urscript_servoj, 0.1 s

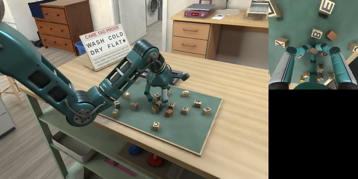R joints 34 19 107 13 -89 163, 462 -226 30, 0 0 -100, -98 22 0, 17, tips 0 -15 152, 15 8 152, -16 9 152. Torso joints 669. Base. Camera -90 -481 494, 69 46 -55, 52 -85 -6
servoj([0.5885, 0.3358, 1.8728, 0.2297, -1.5447, 2.8459])
rq_move(226)
set_thumb([0.000, -0.015, 0.152])
set_index([0.015, 0.008, 0.152])
set_middle([-0.016, 0.009, 0.152])
set_torso([0.669])
set_base([0.000, 0.000, 0.0000])

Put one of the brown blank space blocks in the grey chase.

rq_move(252)
set_thumb([0.000, -0.012, 0.151])
set_index([0.009, 0.006, 0.149])
set_middle([-0.011, 0.007, 0.150])
